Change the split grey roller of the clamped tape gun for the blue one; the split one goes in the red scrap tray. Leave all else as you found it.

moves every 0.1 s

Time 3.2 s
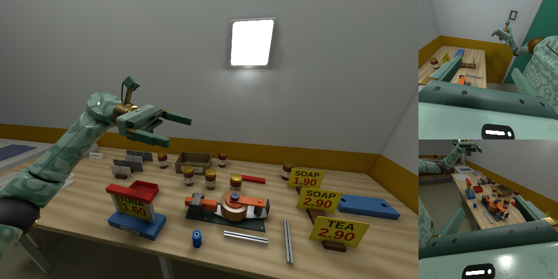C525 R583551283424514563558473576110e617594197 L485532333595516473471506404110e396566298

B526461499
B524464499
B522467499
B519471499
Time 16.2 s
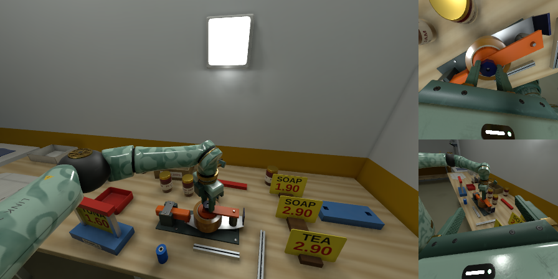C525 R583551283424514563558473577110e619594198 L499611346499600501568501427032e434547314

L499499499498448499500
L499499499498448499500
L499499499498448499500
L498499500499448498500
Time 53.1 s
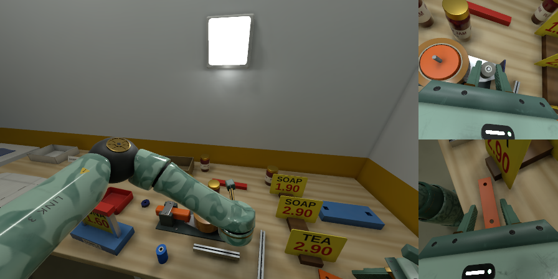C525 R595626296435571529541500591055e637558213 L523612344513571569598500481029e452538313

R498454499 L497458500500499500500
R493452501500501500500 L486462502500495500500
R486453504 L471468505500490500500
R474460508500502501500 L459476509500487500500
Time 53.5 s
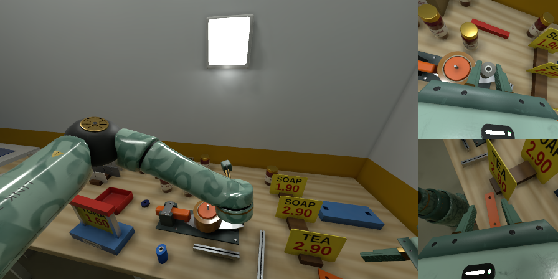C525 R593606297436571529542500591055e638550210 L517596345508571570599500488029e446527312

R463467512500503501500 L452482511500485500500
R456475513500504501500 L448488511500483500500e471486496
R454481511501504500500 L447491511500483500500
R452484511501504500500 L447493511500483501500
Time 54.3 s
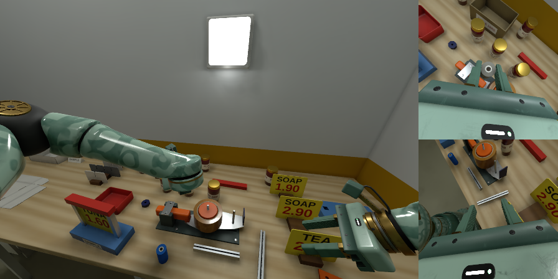C525 R553590306439571536551500586055e633566232 L472589354475571566593500536029e419521307

R450495508500504500500 L447499509500483501500
R449497508500504500500 L447499510500483500500
R449498508500504500500 L447500510500484500500
R449500506500504500500 L447502509500484500500
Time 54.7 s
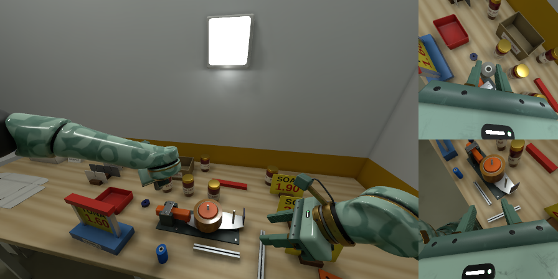C525 R531588309441571539556500583055e623573253 L449588359459571557582500558029e408520303

R450502505501503500500 L448503509501484501500
R450504505501503500500 L448504509500484501500
R449505505500504500500 L448505509500483500500
R449506504500504500500 L448506509500483500500
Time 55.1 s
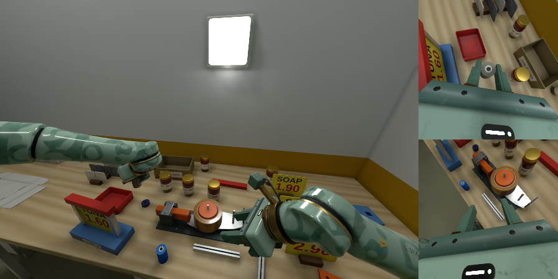C525 R509589311444571542560500580055e606577271 L426590363446571545565500576029e399524299

R450508504501504500500 L450508508500484501500e488507494
R451511503501504501500e457500525 L450511508500484501500e492508497
R451513502500503501500e461489524 L452515508501484500500
R453516502500503500500e462483521 L461523506501487500500
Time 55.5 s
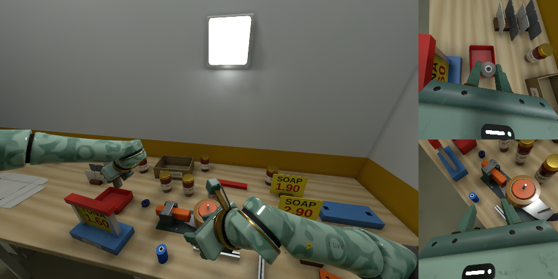C525 R487594312446571545564500577055e587575282 L404595367437571531544500590029e395528297

R455519502501504500500e462477520 L471530504500490500500
R458523501501504501500e463470519 L484530502500494500500
R463526499500503501500e464469516 L496525501
R473523499500502500500e469474511 L501514500
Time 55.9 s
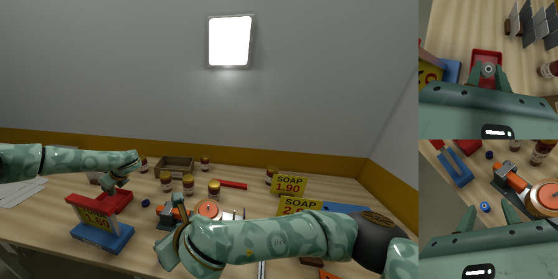C525 R468604312448571548568500573055e570564290 L395608368434571524535500594029e396536300

R482518499500502500500e477481506
R492510499e488490502
hold
hold
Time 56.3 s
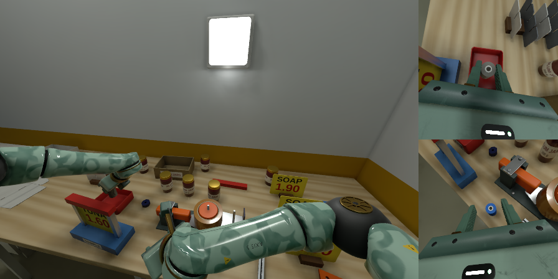C525 R463610312449571549570500572055e563559292 L395609368434571525535500594029e396537300

hold
hold
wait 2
L501498499
hold
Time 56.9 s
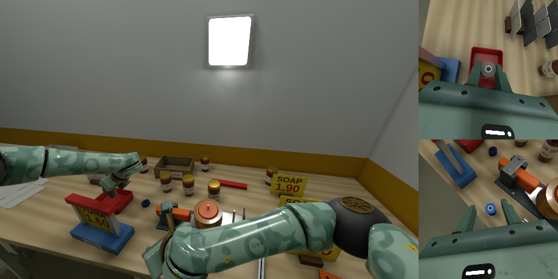C525 R463609312449571549570500572055e563559292 L396609368434571525535500594029e396536300

L500499499
hold
hold
R497511503e495499501 L500511499
R494522505e489497501 L499522499
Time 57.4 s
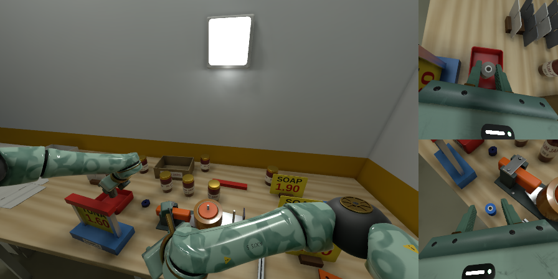C525 R463611312449571549570500572055e562559292 L396611368434571525535500594029e396537300

R493524506e487495501 L499526500
R495521504e487491501 L500521500
R498519501e485484502 L501517499
R499515500e483478502 L501513499
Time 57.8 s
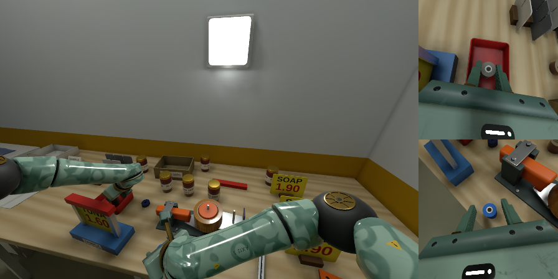C525 R461621314450571549570500572055e556555293 L395621368434571525535500594029e398543302

R500509499e488483501 L500507499
Re496493500
L500501499
hold
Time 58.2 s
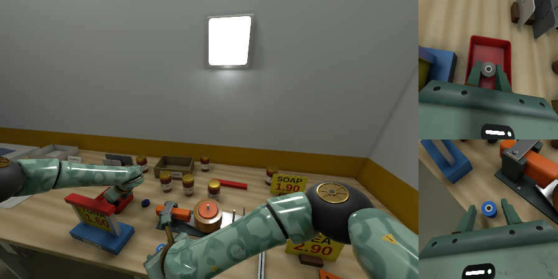C525 R461624314450571549570500572055e553550293 L395622368434571525535500594029e398544302

R500499500501500500460 L500501500500500500517
R500499500501500500460
R500500500500500500466
L500499499
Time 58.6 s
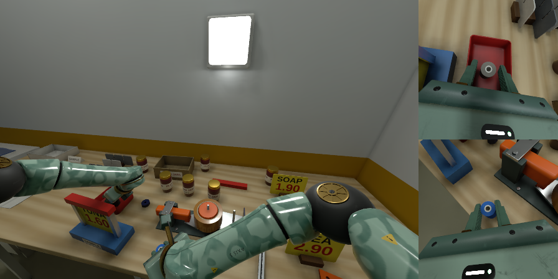C525 R461624314450571549570500572028e553551293 L395623368434570525535500594046e399544302

R500498500 L500498499
R500488500 L500490500
R501477500500501501500e503481501 L500481500
R506468502500505501500 L500474499
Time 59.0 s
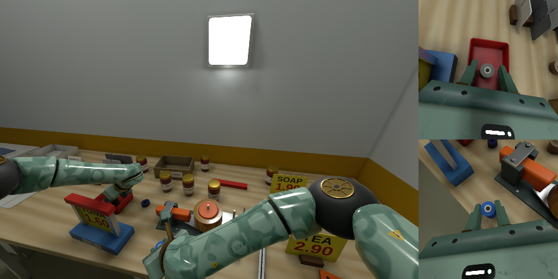C525 R461619314450571550570500571028e554546293 L395618368434571525535500593046e398542301

R512462505500511500500 L500472499
R521460510500515500500 L500475499
R529461513500517500500 L500481499
R535465516500517500500e517470495 L500490500
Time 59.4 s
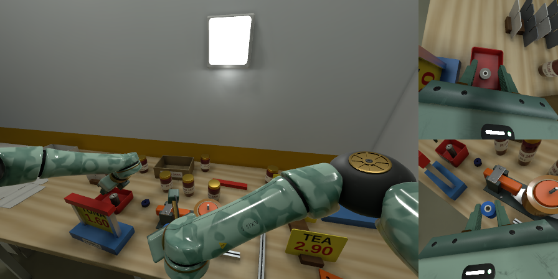C525 R470603318461571559583500556028e559534292 L395608368434571525535500594046e396536299

R539471518500517500500e521472494
R543477520500517500500
R545482521500517500500
R548487521500518500500
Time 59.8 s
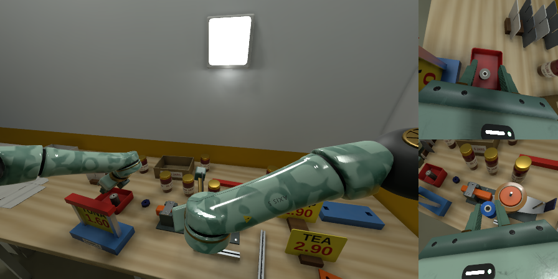C525 R488593327476571566594500533028e569525290 L395608368434571525535500594046e396536300

R549491521500518500500
R549496521501518500500 L500499499
R548501521501517500500e519498495
R544507519500516500500e515499496
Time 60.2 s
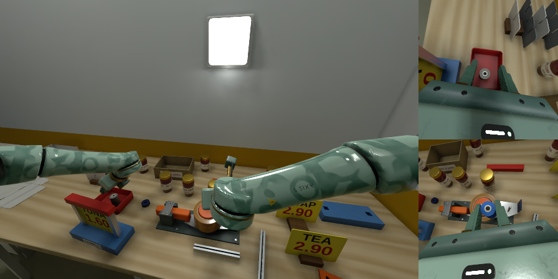C525 R509591337495571571600500507028e579523287 L395608368434571525535500594046e396536300

R537511515500514500500
R523515509500509500500
R510517504500504500500
R503511501
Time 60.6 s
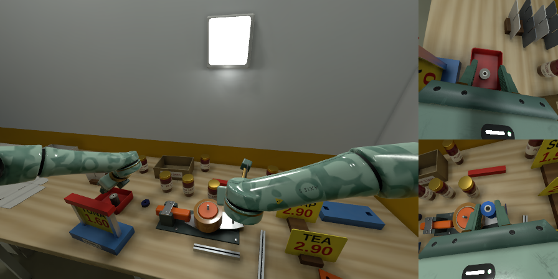C525 R520597342505571570600500493028e581526287 L395608368434571525535500594046e396536299

hold
R500500499
hold
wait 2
R501502498
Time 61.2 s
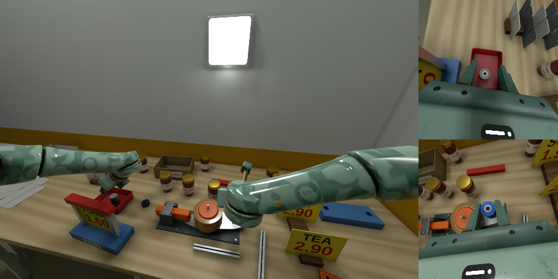C525 R520598342505571570600500493028e581527288 L395608368434571525535500594046e396536299

R503505498
R503506498
R501506499
hold
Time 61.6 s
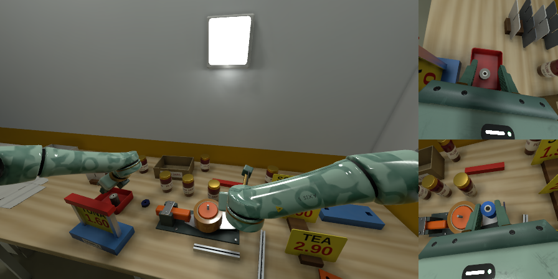C525 R520601341505571570600500493028e582528288 L395608368434571525535500594046e396536299

R500501499
hold
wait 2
R501500500
R501502500
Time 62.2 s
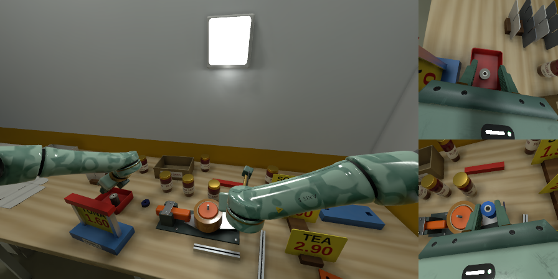C525 R521602341505571570600500493028e582529288 L395608368434571525535500594046e396536299

R501505499
R500506499
R500506499
R500504500500500499500
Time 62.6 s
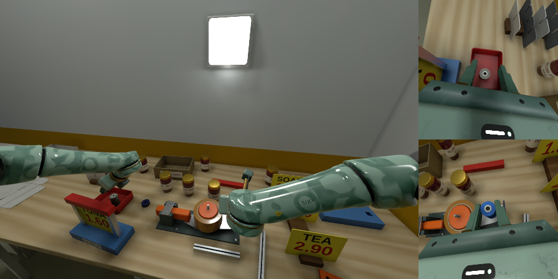C525 R521604341505571571600500493028e582531288 L395608368434571525535500594046e396536299

hold
hold
R500499499
R500501499
R500511499
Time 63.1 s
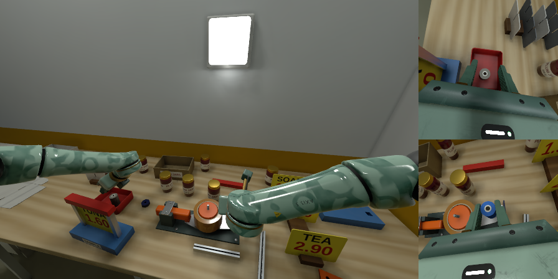C525 R521605341505571571600500493028e581531289 L395608368434571525535500594046e396536299

R500522499
R500526500
R501525500e496514503
R501520499e493510503
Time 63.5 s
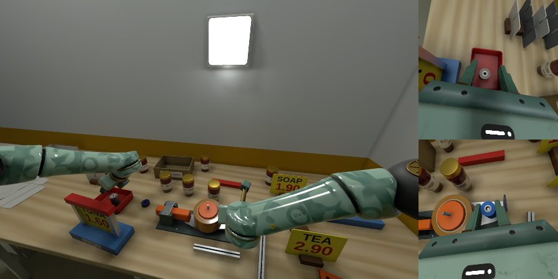C525 R521615341505571570600500493028e580538290 L395608368434571525535500594046e396536299

R501514500e494505502
R501508500e495501501
R501502500500500500511
hold
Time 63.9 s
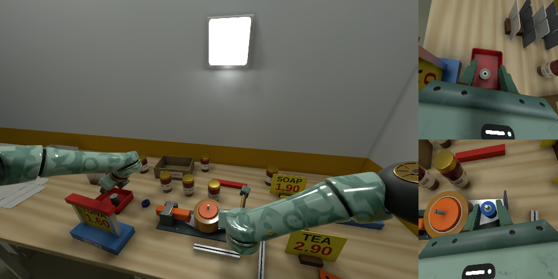C525 R521619341505571570600500493039e578539291 L395608368434571525535500594046e396536300

R500498500
R499486499
R500473498500499500515
R506465495500496500500
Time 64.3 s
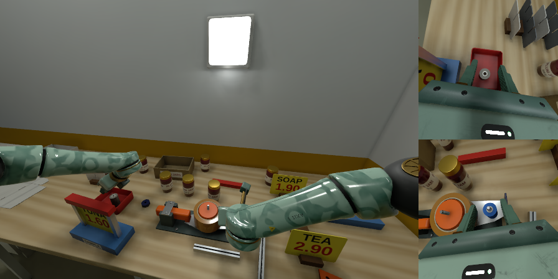C525 R521614341504571570600501494054e580536290 L395608368434571525535500594046e396536299

R515460491500492499500
R522461486500487499500e542470477
R529465482500484500500e552474468
R535471479500483500500e558483459
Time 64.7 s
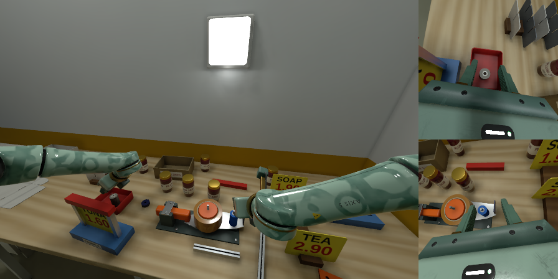C525 R530598336492571570599500511054e597524280 L395608368434571525535500594046e396536300

R539475476500482500500e559487451
R542483474499482500500e556497445
R543487473499482499500e555510439
R544492472500483499500e550523435
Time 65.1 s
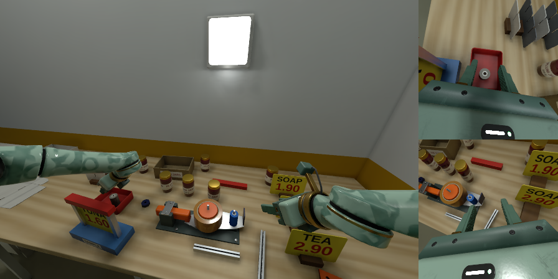C525 R548589325474571565593500537054e622522257 L395608368434571525535500594046e396536299

R545496472500483500500e543531431
R546500472499482500500e533535431
R546504471499482500500e524536434
R545508471500482500500e514534440
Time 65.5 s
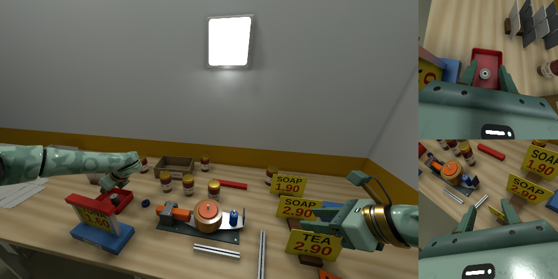C525 R567589314458571556580500560054e636537228 L395608368434571525535500594046e396536300

R544511472500483500500e506528450
R544517473499483500500
R543522473499482500500
R539528474500482500500
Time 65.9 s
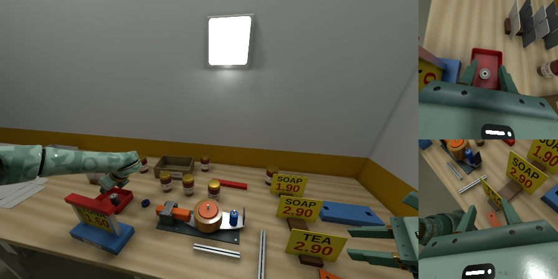C525 R586594303444571544562500579054e638547209 L395607368434571525535500594046e396536300

R535534476500482500500
R527540481499485499500
R519544487499488499500
R510539493
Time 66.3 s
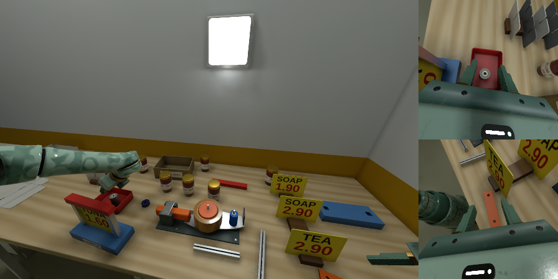C525 R598611295435570530542500591054e638548209 L395607368434571525535500594046e396536300

R504529497500498499500
R501515499
hold
R500500499
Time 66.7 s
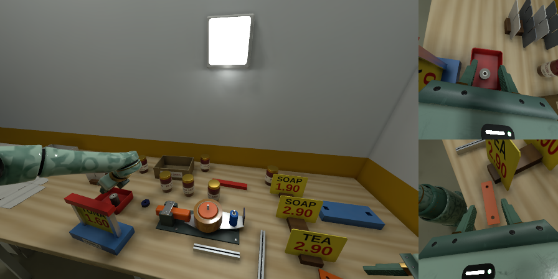C525 R599619294435570529541500591054e638548212 L395607368434571525535500594046e396536299

hold
R500501500500500500497
R496510502
R493518504
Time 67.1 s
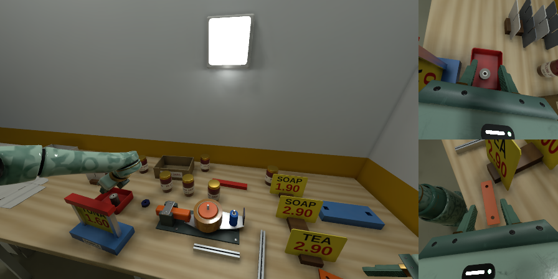C525 R598621294435570529541500591051e638548214 L395607368434571525535500594046e396536300

R494520503500499499500
R496519502
R498517501
R500515500e499506506
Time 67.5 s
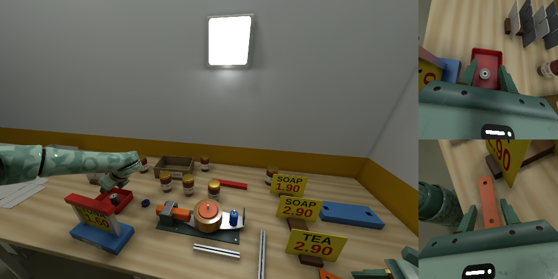C525 R596629296435571528540500592051e638549220 L395608368434571525535500594046e396536299

R500509499
hold
hold
hold
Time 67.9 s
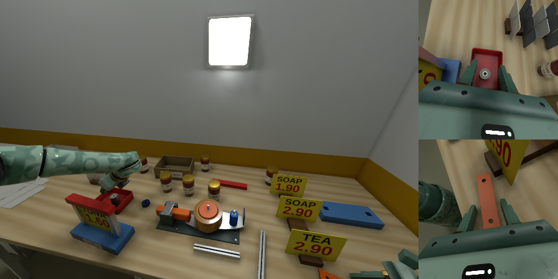C525 R596631296435570528540500592051e638551220 L395608368434571525535500594046e396536300

R500502499500500499460
R500502499500500499460
R502502503501500499468
hold
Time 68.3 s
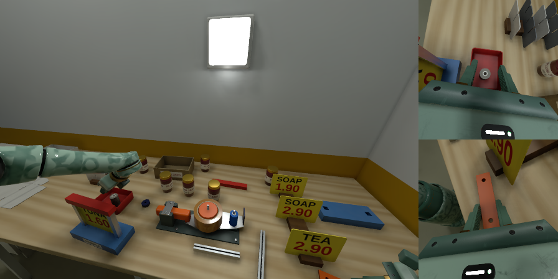C525 R596632295435571528540501592032e638551220 L395608368434571525535500594046e396536300

R501496501 L504498500499500498509
R500484501 L511496500498500494500
R499469500 L519496499496500489500
R499458499500500501500 L525497498495500486500
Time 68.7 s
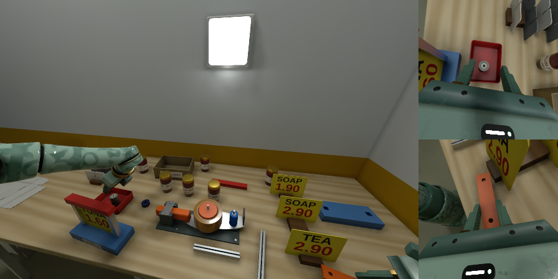C525 R596622295436571528540499592033e638549216 L401607368442579522535500594055e396535299

R497452501 L529500498494500485500
R494450503 L531503499494500484500
R487452507500498501500 L531505499494500484500
R476458512500497501500 L530508498494501484500
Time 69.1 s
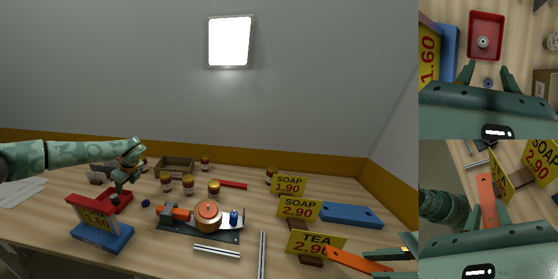C525 R592602298435571527539500592033e638547211 L415609367462592514535500594055e397537301

R466465518500497501500 L529510498494500483500
R461471522500496500500 L528514498494500483500
R459478523500496500500e498485536 L524516499495500484500
R457483524501497501500 L521518499495500485500
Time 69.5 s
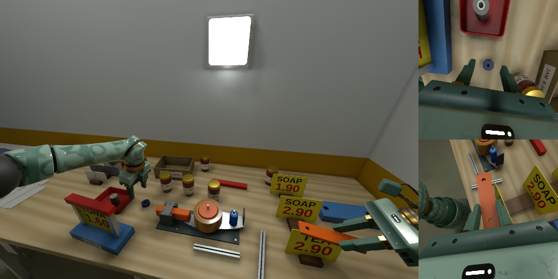C525 R575591307434571523533500594033e637542224 L426615366486599505535500594055e398542302

R456486525501497500500 L516518498495500486500
R455490525500496500500 L511515499496500489500
R454493525501496501500 L505510499498511493500
R455496525501497501500e481490544 L502504499499529497500
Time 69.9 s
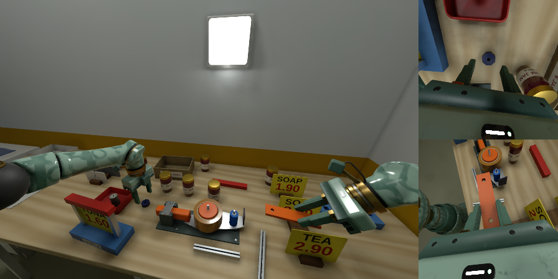C525 R555587317432571519528500596032e632537243 L431621366500600500546500589055e399547302

R455499525501497500500 L501500499500542500500
R455502526501497500500 L500499500501546500500
R456506525500497500500 L499500499501546500500
R456509525500497500500 L499499499501546500500
